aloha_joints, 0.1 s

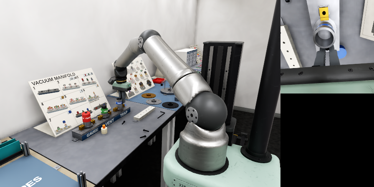R joints 121 55 2 65 -3 60 -118, -301 -574 81, -3 0 -100, 0 -100 0, 8. Torso joints 514. Base. Camera 582 109 494, -81 -50 -31, -53 85 -1
[2.115, 0.963, 0.032, 1.126, -0.061, 1.041, -2.063, 0.08, 0.514, 0.000, 0.000, 0.000]

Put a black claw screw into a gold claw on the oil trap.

[2.115, 0.975, 0.031, 1.130, -0.061, 1.024, -2.062, 0.00, 0.514, 0.000, 0.000, 0.000]
